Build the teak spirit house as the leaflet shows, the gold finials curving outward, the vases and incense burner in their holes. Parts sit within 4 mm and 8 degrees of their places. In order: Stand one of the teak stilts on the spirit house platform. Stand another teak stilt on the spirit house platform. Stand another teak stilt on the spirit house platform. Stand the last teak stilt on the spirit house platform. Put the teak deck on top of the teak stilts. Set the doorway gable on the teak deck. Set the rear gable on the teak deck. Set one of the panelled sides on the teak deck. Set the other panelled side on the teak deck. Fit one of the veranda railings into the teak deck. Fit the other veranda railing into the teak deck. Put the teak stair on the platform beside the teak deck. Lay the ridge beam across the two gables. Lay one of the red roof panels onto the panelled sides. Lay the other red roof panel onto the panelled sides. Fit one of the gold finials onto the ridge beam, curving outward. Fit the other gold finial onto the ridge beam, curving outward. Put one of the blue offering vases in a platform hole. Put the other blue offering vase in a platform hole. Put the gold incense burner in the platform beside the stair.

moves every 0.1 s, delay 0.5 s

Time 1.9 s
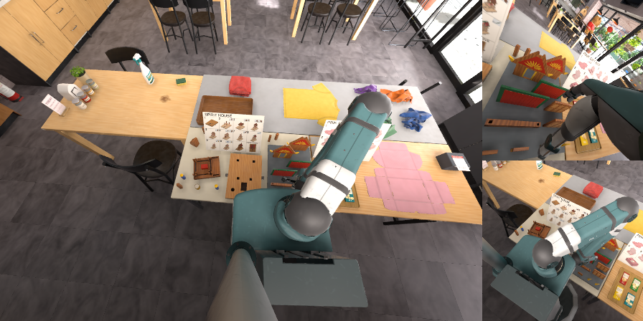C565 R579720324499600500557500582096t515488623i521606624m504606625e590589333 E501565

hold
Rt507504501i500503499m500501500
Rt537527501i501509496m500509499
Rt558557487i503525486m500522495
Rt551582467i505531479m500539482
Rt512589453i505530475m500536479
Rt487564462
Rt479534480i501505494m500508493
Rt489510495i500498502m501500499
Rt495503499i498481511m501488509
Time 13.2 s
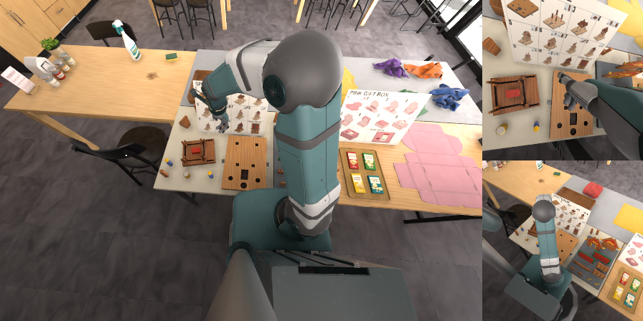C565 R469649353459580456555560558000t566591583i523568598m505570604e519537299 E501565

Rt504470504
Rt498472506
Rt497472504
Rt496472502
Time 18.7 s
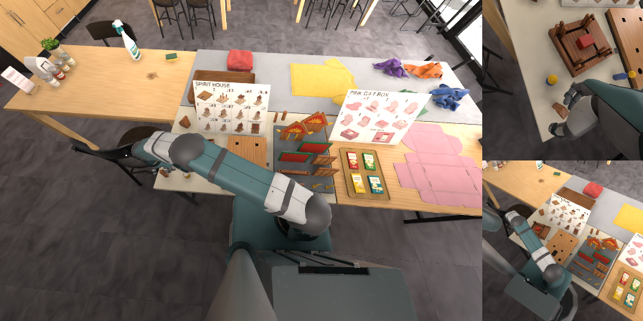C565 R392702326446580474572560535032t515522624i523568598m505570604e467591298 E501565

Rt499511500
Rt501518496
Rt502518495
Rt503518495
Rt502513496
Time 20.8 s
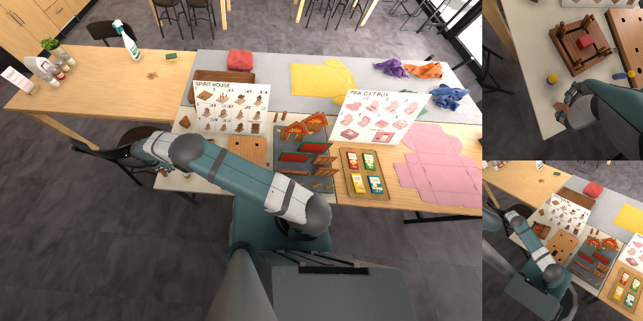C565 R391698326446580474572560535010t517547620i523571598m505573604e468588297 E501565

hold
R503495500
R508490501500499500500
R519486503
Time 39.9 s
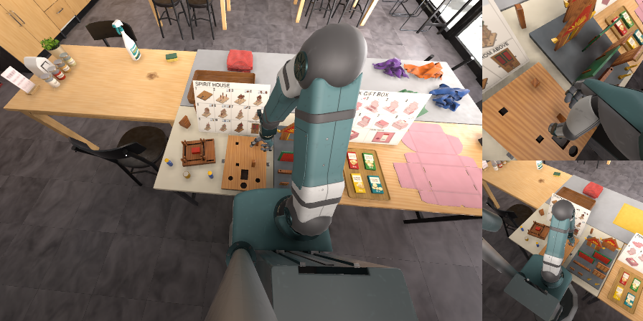C565 R520679360440580499580560500037t515522624i523573596m505575603e535542314 E501565

R521481547501501500500
R522480546500501500500
R523479545
R523479544501501500500
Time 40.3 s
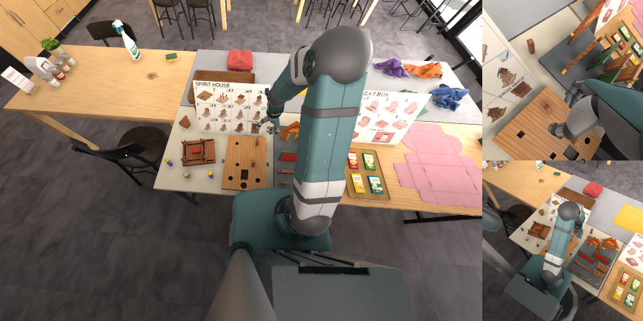C565 R528670381440580500580560498037t515522624i523573596m505575603e540545319 E501565

R523484542
R523491539
R519506533
R515521527
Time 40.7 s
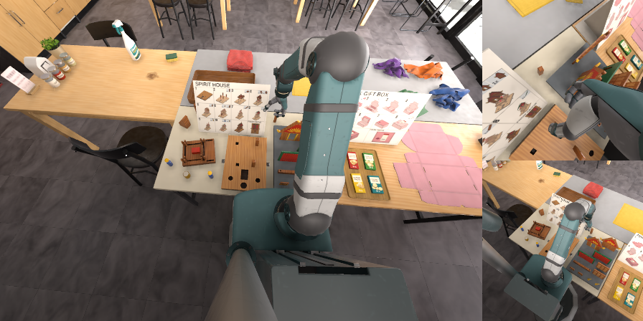C565 R537661402440580501580560497037t515522624i523573596m505575603e545551326 E501565

R510536519
R507547513501499500500
R504550507
R502547503501499500500
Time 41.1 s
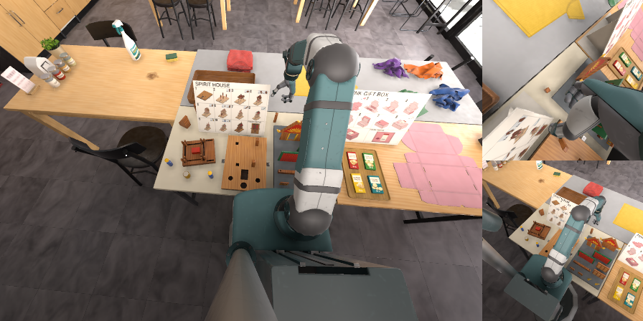C565 R547658419440580502580560497037t515522624i523573596m505575603e549562335 E501565

R500536500
R500524499
R500513500
R500506500500499500500
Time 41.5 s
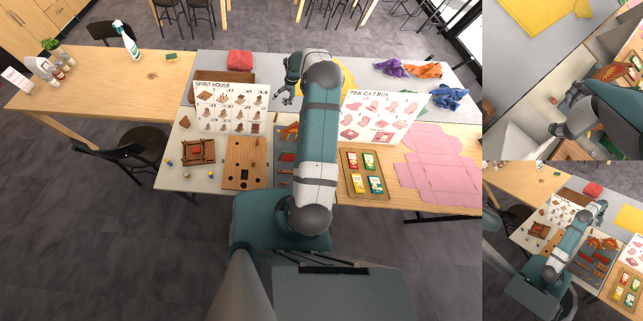C565 R550677425440580501580560498037t515522624i523573596m505575603e551577343 E501565

R500502500
hold
hold
R500500500
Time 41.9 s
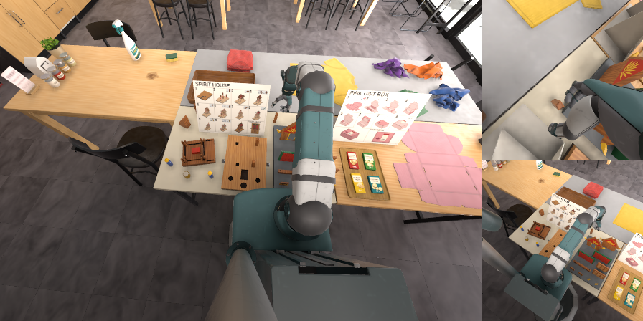C565 R550688425440580501580560498037t515522624i523573596m505575603e551584346 E501565

hold
hold
R500503499500504500500
R501506499500508500500
R502513499501510500500
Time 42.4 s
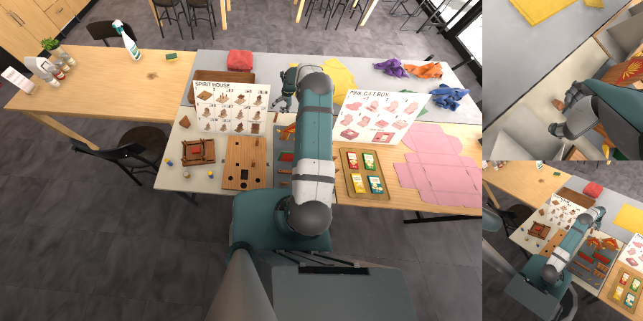C565 R550689425440580500580560499037t515522624i523573596m505575603e551584346 E501565

R502519499501510500500
R501523499500507500500
R500523500
R498518500
R497510501
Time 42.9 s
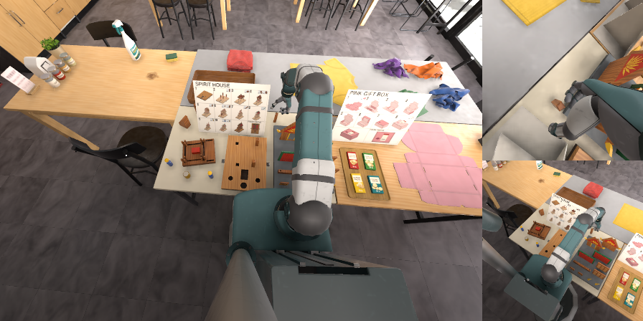C565 R551692425440580507579560492037t515522624i523573596m505575603e552585346 E501565

R498505500
hold
hold
hold
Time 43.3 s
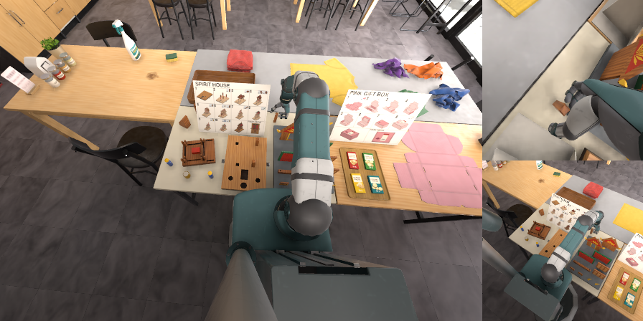C565 R551701425441580510579560487037t515522624i523573596m505575603e551591348 E501565

Rt499509501
Rt500516498
Rt501519496
Rt502519495
Rt503517494
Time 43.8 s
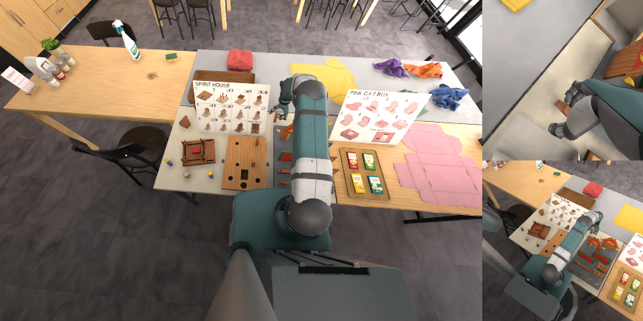C565 R550702425441580510579560487037t515522624i523573596m505575603e551592348 E501565

Rt503514495
Rt503513495
Rt502513494
Rt502514493
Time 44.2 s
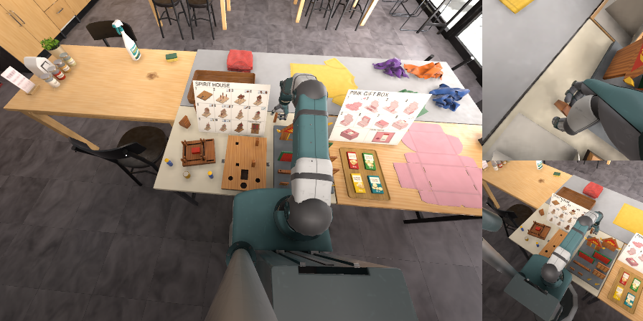C565 R550702425441580510579560487016t516543621i523573596m505575603e551592348 E501565

Rt502516491
Rt502517490i500498500
Rt501518489m500498500
R500500500t501518488
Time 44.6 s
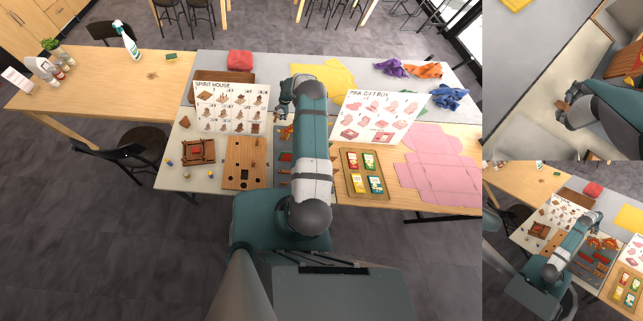C565 R550702425441580510579560487010t518550619i523574596m505576603e551592348 E501565

R500495500
R500490500
R500485500t503513493
R500484500500499500500t504514492
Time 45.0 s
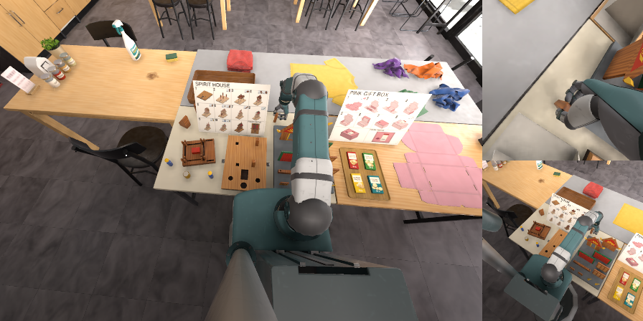C565 R550702425441580510579560487009t518551619i524575596m505577603e551592348 E501565

R501488500
R501494500
R500498500t502516491
Rt501517489
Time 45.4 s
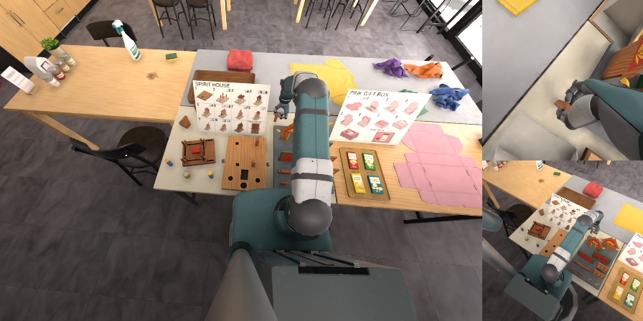C565 R550698425441580510579560487010t518552618i524575596m505578602e551589347 E501565

R500499500
hold
hold
Rt502515492
